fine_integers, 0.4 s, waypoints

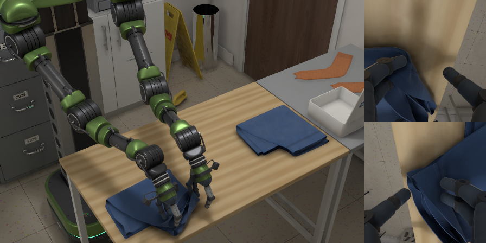R 841 -53 833, 18 5 -98, -98 -1 -19, 41, tips 0 -29 145, 12 29 146, -12 29 146. L 829 81 836, 12 -5 -99, 99 6 11, 51, tips 0 34 145, 12 -33 146, -12 -35 147. Base. Camera 1819 -650 2158, -66 43 -62, 55 83 -1
84070,-5312,83326,-21164,20880,-1457,4086,0,-2921,14471,1152,2880,14584,-1152,2869,14585,82889,8064,83602,20770,21961,662,5124,0,3385,14522,1152,-3349,14637,-1152,-3549,14669,0,0,0

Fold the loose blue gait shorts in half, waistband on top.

84657,-5350,85325,-20972,20702,-1848,4963,0,-3421,14571,1152,3280,14684,-1152,3269,14685,83315,8088,85658,20584,21751,1025,4998,0,3377,14528,1152,-3249,14637,-1151,-3298,14692,0,-11,4
